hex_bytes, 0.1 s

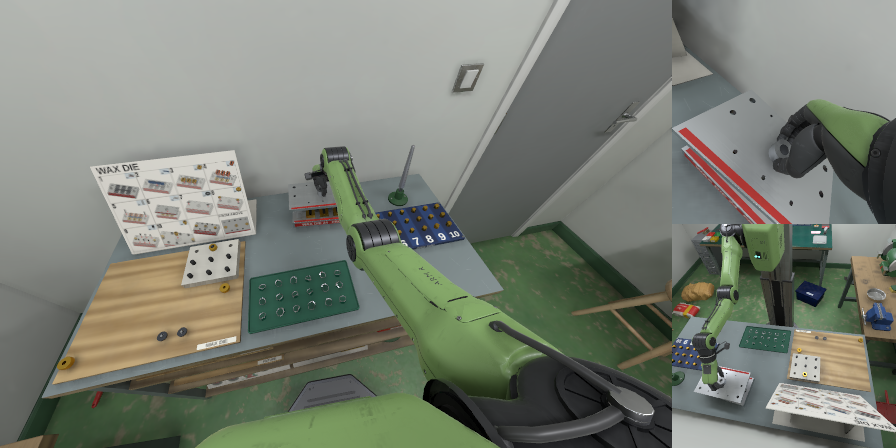R -53 554 624, 0 100 1, -36 -1 93, 24, tips 13 27 124, 23 66 125, 5 66 125, -10 43 55. Base. Camera 674, 0 77 64, 100 0 0

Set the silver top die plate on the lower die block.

7F27F48447EB81583AE76800800800800800800800800800800800800800800800
